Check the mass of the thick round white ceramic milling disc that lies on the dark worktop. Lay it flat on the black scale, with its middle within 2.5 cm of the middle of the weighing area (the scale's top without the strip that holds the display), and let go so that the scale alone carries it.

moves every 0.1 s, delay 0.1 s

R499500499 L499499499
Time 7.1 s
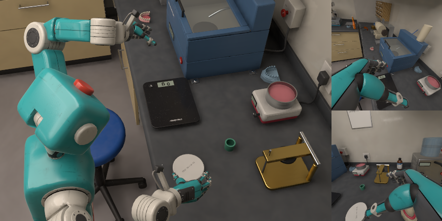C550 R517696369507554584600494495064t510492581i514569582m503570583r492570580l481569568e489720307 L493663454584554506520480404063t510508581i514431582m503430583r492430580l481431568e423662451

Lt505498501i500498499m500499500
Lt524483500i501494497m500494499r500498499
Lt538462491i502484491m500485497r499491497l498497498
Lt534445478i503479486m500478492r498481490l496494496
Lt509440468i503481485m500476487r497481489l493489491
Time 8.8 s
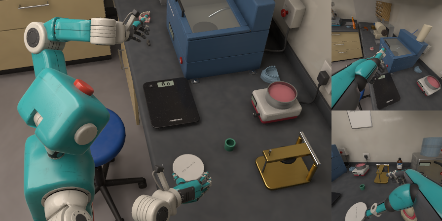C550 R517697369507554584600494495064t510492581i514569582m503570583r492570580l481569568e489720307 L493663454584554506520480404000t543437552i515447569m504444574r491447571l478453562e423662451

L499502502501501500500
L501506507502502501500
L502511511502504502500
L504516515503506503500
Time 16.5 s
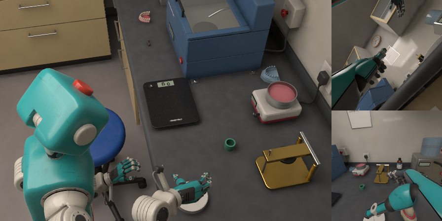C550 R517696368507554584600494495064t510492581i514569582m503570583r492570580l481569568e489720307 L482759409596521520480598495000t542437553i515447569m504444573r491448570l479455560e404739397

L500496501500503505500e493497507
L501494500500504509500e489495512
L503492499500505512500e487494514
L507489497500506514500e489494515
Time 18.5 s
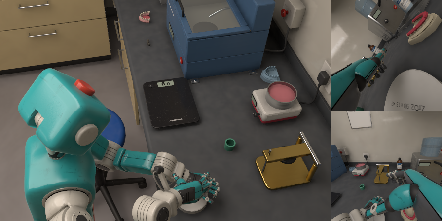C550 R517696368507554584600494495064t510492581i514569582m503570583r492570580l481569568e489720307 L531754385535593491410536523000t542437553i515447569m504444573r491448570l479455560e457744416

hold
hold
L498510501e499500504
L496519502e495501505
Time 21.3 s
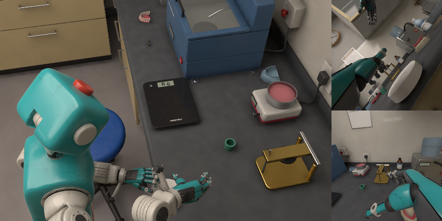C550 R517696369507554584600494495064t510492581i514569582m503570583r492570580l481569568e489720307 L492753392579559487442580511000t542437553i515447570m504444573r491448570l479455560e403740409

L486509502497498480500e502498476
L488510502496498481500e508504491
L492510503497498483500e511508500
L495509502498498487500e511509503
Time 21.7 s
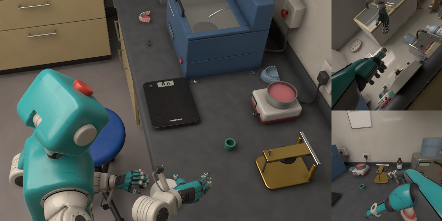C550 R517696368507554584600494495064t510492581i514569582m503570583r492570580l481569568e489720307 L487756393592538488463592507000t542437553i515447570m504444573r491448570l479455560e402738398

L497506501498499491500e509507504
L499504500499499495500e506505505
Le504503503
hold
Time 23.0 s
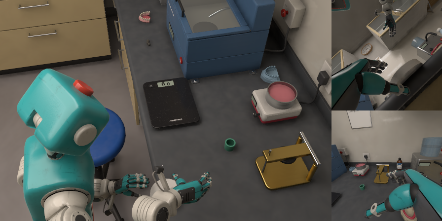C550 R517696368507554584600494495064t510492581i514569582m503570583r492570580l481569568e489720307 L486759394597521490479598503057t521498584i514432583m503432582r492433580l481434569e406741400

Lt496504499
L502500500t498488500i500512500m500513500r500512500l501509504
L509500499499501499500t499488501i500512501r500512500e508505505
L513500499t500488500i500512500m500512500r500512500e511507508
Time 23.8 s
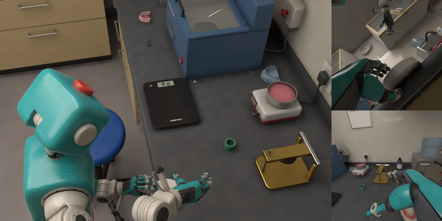C550 R517696369507554584600494495064t510492581i514569582m503570583r492570580l481569568e489720307 L493759393597521489480598502037t510493582i514447582m503446583r492446580l482447572e411744403

Lt500495500i500503500m500504500
Lt500493500i500503500m500501500
L499499500t501480496i499510498m500505499
Lt500496500i500505500m500505500r500505500l500505500
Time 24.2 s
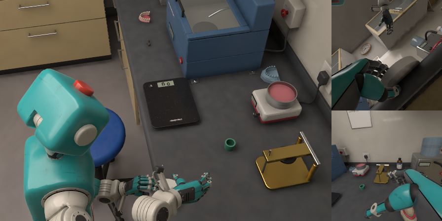C550 R517696368507554584600494495064t510492581i514569582m503570583r492570580l481569568e490720307 L494759393597521489480598502027t510487582i514451583m503450583r492450580l482449572e412745403

Lt500497500i500504500
Lt500505501i500497501m500504501r500505500l500505500
Lm500504500r500505500l500505500
Lm500505500r500505500l500505500
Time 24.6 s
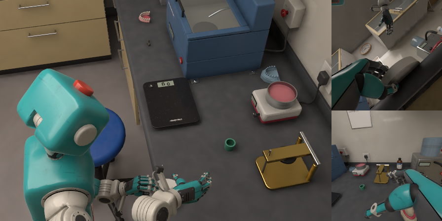C550 R517696368507554584600494495064t510492581i514569582m503570583r492570580l481569568e490720307 L494759392597521489480598502019t510483582i514454583m503455583r492455580l482454572e412745403

Lt501485496i500509498m500504498r500505500l500504500
Lt503469486i500518494m500508496r500505498
Lt506462475i499523489m501511494r500507497l500501500
Lt506466477i499520491r501509496
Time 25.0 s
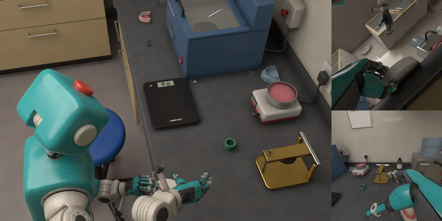C550 R517696368507554584600494495064t510492581i514569582m503570583r492570580l481569568e490720307 L494759392597520489480598502013t510480581i515457582m502456582r492457581l482458572e412745403

L499500501t506465476i498521490m501513494r501508497l500502500
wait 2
L499496500500500496500
L499491500501501492500e505502508
L499487501503501488500e507503513
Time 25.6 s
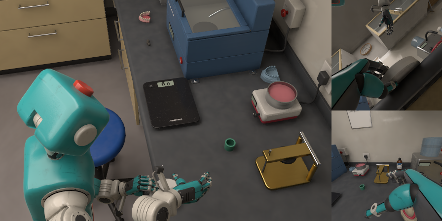C550 R517696368507554584600494495064t510492581i514569582m503570583r492570580l481569568e490720307 L494759392598518489482598503012t511480582i514458582m504457582r492457580l482460572e412745403

L499484503504499486500e509504513
L504480513502493490500e506503511
L509479525500488496500t501467476i499523488m499511495r500504499e503501511
L507483539500487500500e500499517
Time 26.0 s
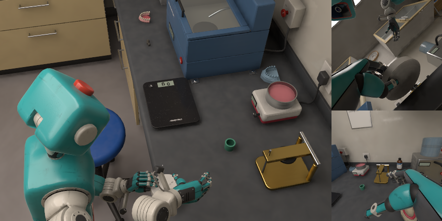C550 R517696369507554584600494495064t510492581i514569582m503570583r492570580l481569568e489720307 L495752395600503493497600507011t515478581i514456583m504458582r492460579l482460572e415746408

L502487549500487500500e497498521
L497490554500488500500t499468478i500524488r500504499e495497517
L493492555500489500500e495496513
L491495555499490500500
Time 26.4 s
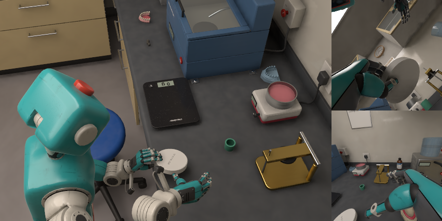C550 R517696369507554584600494495064t510492581i514569582m503570583r492570580l481569568e489720307 L497746414599504511496600506010t515477580i513456583m501458582r492461580l482460572e413745416

L489496555499490500500
L487498555500490500500t498469479i500525487r501505498
L486499555500490500500
L484500553500490500500
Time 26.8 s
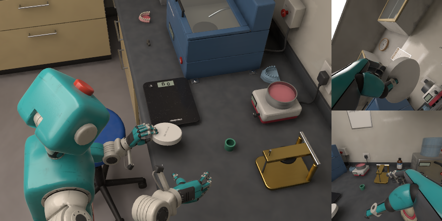C550 R517696369507554584600494495064t510492581i514569582m503570583r492570580l481569568e489720307 L493745438597505525494600505010t514477580i513456583m501458582r491461580l482460572e411743422

L483500549500490500500
L482501543500490500500
L483502536500491500500t498468478m502512494
L486501525500493500500
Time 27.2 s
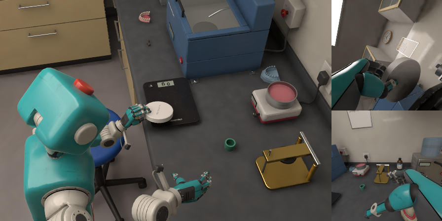C550 R517696369507554584600494495064t510492581i514569582m503570583r492570580l481569568e489720307 L488746457593505536493600504011t513478581i513456583m501458582r492460580l482460572e411740428

L490500515500495500500
L494500506
Li499522488r501508497
Li499519490r501510496l501503499
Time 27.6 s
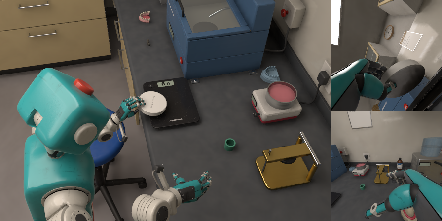C550 R517696369507554584600494495064t510492581i514569582m503570583r492570580l481569568e489720307 L483747467589506545492600503012t507480581i514459582m501458583r491457581l481460572e410740429

hold
L499499499501500499500t511465479i499515493
Lt514465478i499513493r501513495l500501500
L500500499499500501500t516465478l499500500
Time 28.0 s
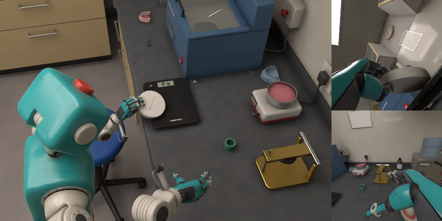C550 R517696369507554584600494495064t510492581i514569582m503570583r492570580l481569568e489720307 L483747467589506545492600503010t499480580i514463581m501458583r492454582l482462571e410740429

L502503499496500504500
L502506499494499507500t516464477m502512494l500499500
L501509499493499508500
L500510499493500507500i501517491r501509497l501500500
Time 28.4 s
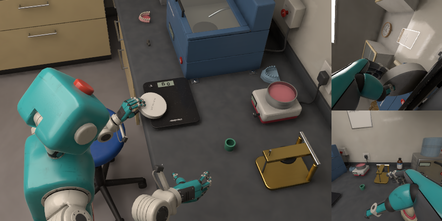C550 R517696369507554584600494495064t510492581i514569582m503570583r492570580l481569568e489720307 L484749467588513545486599498012t505481581i512460582m502458583r492457581l481462571e410740429

L499509499494500506500
L499508499495500506500t501479491i501511496m500505498r500501500
L500507499496500506500t498500500i498501500m499500501r500499500
L500505500497500504500t498501499i498498500m499498500r500497500l499497500
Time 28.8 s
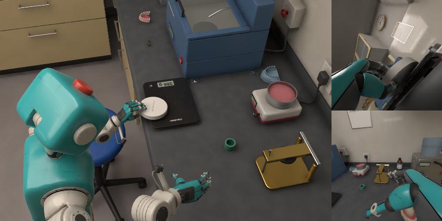C550 R516696369507554584600494495064t510492581i514569582m503570583r492570580l481569568e489720307 L483753467586526543477597490013t511481582i514459582m504458582r492460580l482462571e408739428

L500502500498500502500t500502499i499495500m500496500r500495500l499496500
Lt500506499i499492500m500493500r500492500l498489501
Lt501506500i500491500m500493500r500492500l500491501
L499500500t501504501i501495501r500496500l501492500
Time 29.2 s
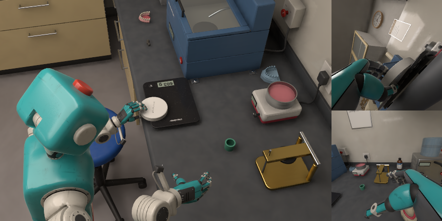C550 R517696369507554584600494495064t510492581i514569582m503570583r492570580l481569568e489720307 L484754467585530543473595487021t509485581i512454582m503454582r492454580l480457572e408739428

L494499498t500501501i502500501m500499500
L486497494l501498500
L484495493499499501500t500499500
L488493495498499504500
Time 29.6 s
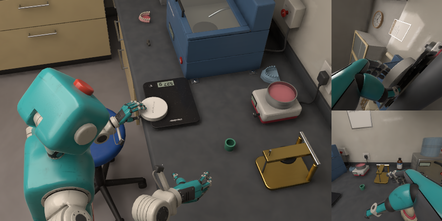C550 R517696369507554584600494495064t510492581i514569582m503570583r492570580l481569568e489720307 L481754466585530542473595487029t510489582i514450583m503450582r492450580l481450572e406738427

L495492498496500508500
L500491500493500513500
L504491502492500514500
L507493503493500513500
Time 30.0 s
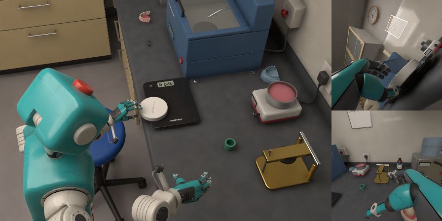C550 R517696369507554584600494495064t510492581i514569582m503570583r492570580l481569568e489720307 L479751465581543541462590481028t510488582i514451583m503450583r492450580l482449572e400735425

L511496505495500510500
L517498507498500506500
L520499508
L520499509
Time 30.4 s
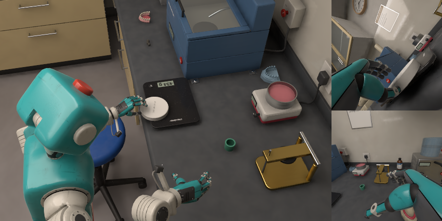C550 R516696369507554584600494495064t510492581i514569582m503570583r492570580l481569568e489720307 L484750467573557537449582474028t510489582i514451583m503450583r492450580l482449572e403737425

L514499507
L506499503t501498500
hold
hold
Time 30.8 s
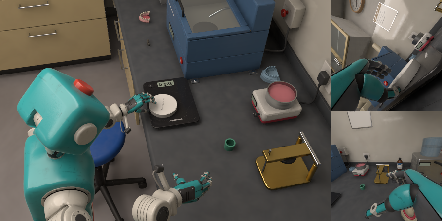C550 R517696369507554584600494495064t510492581i514569582m503570583r492570580l481569568e489720307 L490750470573557537449582474028t510489582i514451583m503450583r492450580l482449572e409739428

hold
hold
hold
L500500498
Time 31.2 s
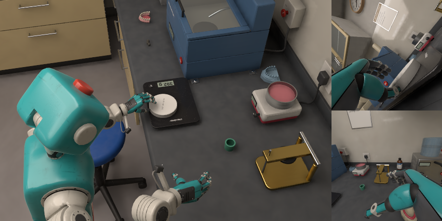C550 R517696369507554584600494495064t510492581i514569582m503570583r492570580l481569568e489720307 L490750470573557537449582474028t510488582i514451583m503450583r492450580l482449572e409739428

hold
Lt501498500
hold
hold
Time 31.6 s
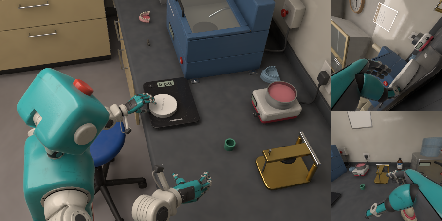C550 R517696369507554584600494495064t510492581i514569582m503570583r492570580l481569568e489720307 L490750469573557537449582474028t510488582i514451583m503450583r492450580l482449572e409740427

L508500503
L515499507
L517499508
L513499506
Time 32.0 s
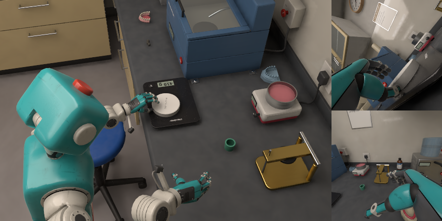C550 R517696369507554584600494495064t510492581i514569582m503570583r492570580l481569568e489720307 L493750471573557537449582474027t510488582i514451583m503450583r492450580l482449572e412741429

L507499503
hold
Lt500498501
hold
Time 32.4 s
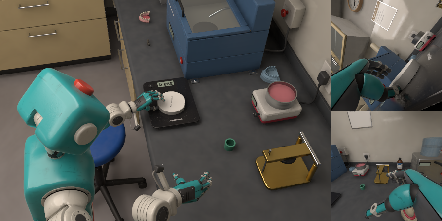C550 R517696369507554584600494495064t510492581i514569582m503570583r492570580l481569568e489720307 L497750472573557537449582474027t510488582i514451583m503450583r492450580l482449572e416742430

L498499499
L493496496499500500500
L486492492t499501499i500498499m500498500r500498500l500498500
L479485489499500501500t499503499
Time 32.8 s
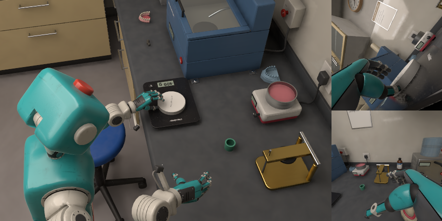C550 R517696369507554584600494495064t510492581i514569582m503570583r492570580l481569568e489720307 L496750472573558537449582474026t510486583i514451583m503450583r492450580l482449572e415742430

L475480487499500502500t500505499i500497500m500497500r500497500l500497500
L475478487499500502500t500513500i500488500m500489500r500488500l501490498
L477477489499500502500t500506500i500495500m500495500r500495500l500495500
L483481491499500502500t500513500i500488500m500487500r500488500l500490497
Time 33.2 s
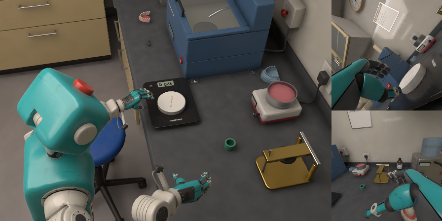C550 R516696369507554584600494495064t510492581i514569582m503570583r492570580l481569568e489720307 L487742467572560536447580473035t510492582i514446583m503446583r492446580l482445572e406739424

L489487494i500492500m500492500
L494494497l500494497
L498498499r500497500
Ll500499500
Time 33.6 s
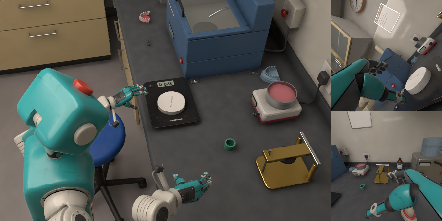C550 R517696369507554584600494495064t510492581i514569582m503570583r492570580l481569568e489720307 L482736464570562535445579472060t510504582i514434583m503434583r492434580l482435570e401737422

hold
hold
Ll500499500
hold
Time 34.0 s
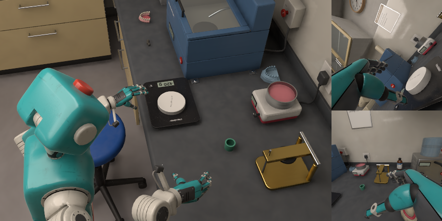C550 R517696369507554584600494495064t510492581i514569582m503570583r492570580l481569568e489720307 L482736464571561535445579472061t510505582i514434583m503434583r492433580l481434569e401737422

hold
hold
hold
hold
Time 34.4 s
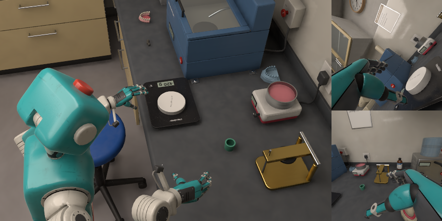C550 R517696369507554584600494495064t510492581i514569582m503570583r492570580l481569568e489720307 L482736464571561535445579472061t510505582i514434583m503434583r492433580l481434569e401737422

hold
hold
